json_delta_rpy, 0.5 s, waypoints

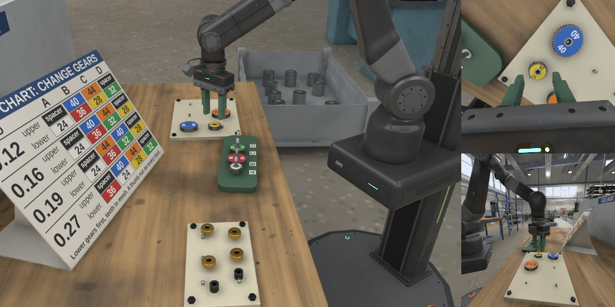R 457 -296 63, 0 0 -100, 37 -93 0, 46. Camera 924 622 529, -43 -75 -50, -87 49 0

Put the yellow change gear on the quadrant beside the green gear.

{"arm": {"position": {"x": -0.8, "y": 0.2, "z": -37.1}, "rotation": {"roll": 0.1, "pitch": 0.1, "yaw": 0.0}}}
